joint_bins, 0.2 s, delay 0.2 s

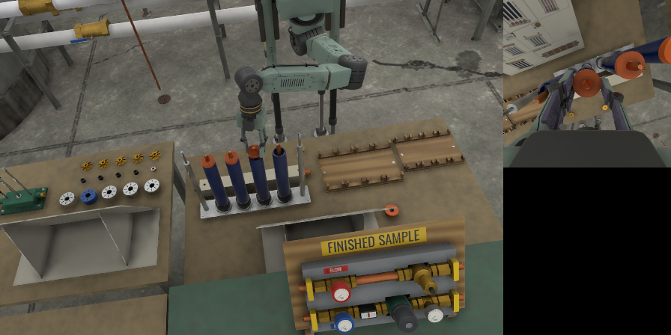R joints -19 103 71 93 -93 -101 -55, 720 -266 1006, 22 -8 -97, -35 -94 0, 45. Torso joints 613. Base. Camera 1563 -223 2007, -61 -5 -79, 10 99 -13

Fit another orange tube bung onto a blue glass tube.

127 126 129 130 130 129 127 76 128 128 128 128
